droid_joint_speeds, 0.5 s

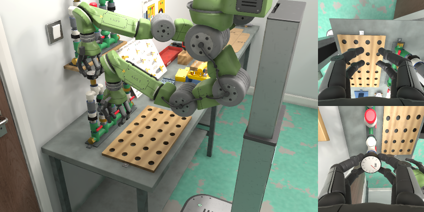R joints -31 55 32 21 128 138 -21, 605 117 324, 0 0 -100, -100 0 0, 29, tips 19 -23 145, 18 23 145, -18 22 146, -18 -23 146. L joints 0 -33 80 64 58 -146 -122, 438 200 186, 0 0 -100, 100 0 0, 32, tips 18 24 146, 18 -24 146, -18 -24 147, -18 24 146. Torso joints 774. Base. Camera -179 1073 904, 37 -76 -53, -90 -44 0

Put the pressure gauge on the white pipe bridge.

[0.00, -0.02, 0.03, 0.00, -0.01, 0.01, -0.01, 0.88, -0.001, 0.010, -0.006, 0.000, -0.012, -0.008, 0.000, -0.012, -0.008, 0.000, 0.013, -0.008, -0.01, -0.01, 0.00, 0.00, 0.00, 0.00, 0.01, 0.74, 0.000, 0.000, 0.000, 0.000, 0.000, 0.000, 0.000, 0.000, 0.000, 0.000, 0.000, 0.000, 0.000, 0.000, 0.000, 0.000]
